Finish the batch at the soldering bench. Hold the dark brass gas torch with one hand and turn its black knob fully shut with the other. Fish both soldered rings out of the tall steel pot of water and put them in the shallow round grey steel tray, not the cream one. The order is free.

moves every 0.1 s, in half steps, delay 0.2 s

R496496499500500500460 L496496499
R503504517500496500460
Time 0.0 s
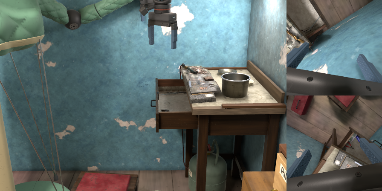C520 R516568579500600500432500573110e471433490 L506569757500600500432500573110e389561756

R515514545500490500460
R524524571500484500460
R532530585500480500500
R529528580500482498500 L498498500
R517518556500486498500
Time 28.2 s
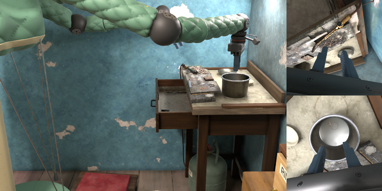C520 R607611637500600500459500409039e513545551 L550602730547588489562476575030e397566743

R498502500 L496496499
R503524494
R508552489e501518541
R515578486502500500500
R519590485
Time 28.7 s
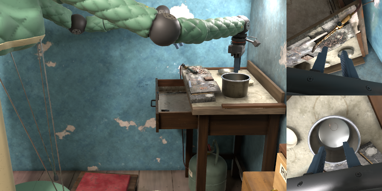C520 R608615636500600499458499409039e513546552 L550602730547588489562476575030e397566743

R512592488
R505580493
R501556496
R496544497
R496530499
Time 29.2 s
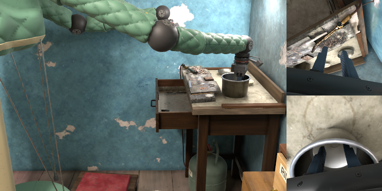C520 R612637634499600500459500409039e511553559 L550602730547588489562476575030e397566743

R496526499
R496520499
hold
hold
hold
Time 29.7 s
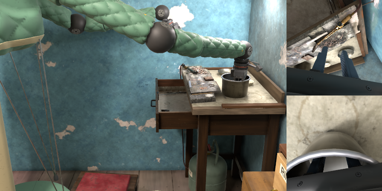C520 R612642634500600500459500409039e510555562 L549602730547588489562476575030e397566743

R496520499500500500461
hold
hold
R496520499
hold
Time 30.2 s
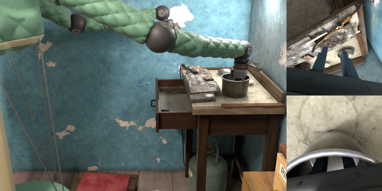C520 R612642634500600500459500409027e510555563 L549602730547588489562476575030e398566742

hold
R494488499
R494456501500498498500
R495412503501492494500
R492380511500486490500
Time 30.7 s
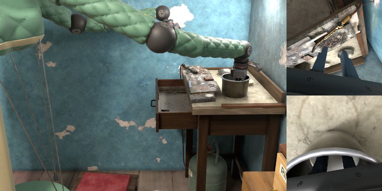C520 R612641634500600500459500409027e510555562 L550603730546588489562476575030e398566742

R488376524500480486500e515460484
R486392544499476484500
R491432576499474482500
R494472605499472482500
R495500621499472482500 L502500502
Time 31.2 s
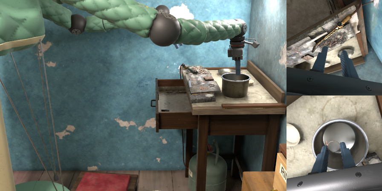C520 R610615640511599500474503404027e513546551 L549602730547588489562476575030e396566743

R498506619501474482500
R496512615501476482500
R497516613501476482500 L494494497
R498524617499474482500
R503528614499474482500
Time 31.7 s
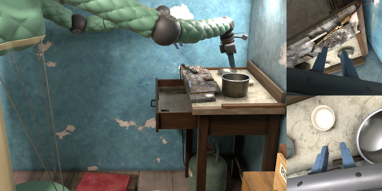C520 R611616670526596505497505400027e514549567 L550602731547588489562476575030e397566743

R504530618499474480500
R504532616499474480500
R503528612501476482500
R501526610501476482500
R499524597501478484500
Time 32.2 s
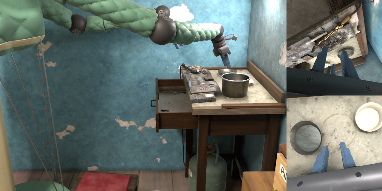C520 R612625700539591511521503402027e513553592 L550602731547588489562476575030e397566743

R499518577500482486500
R498508544
R497500516501496496500
hold
R496496497
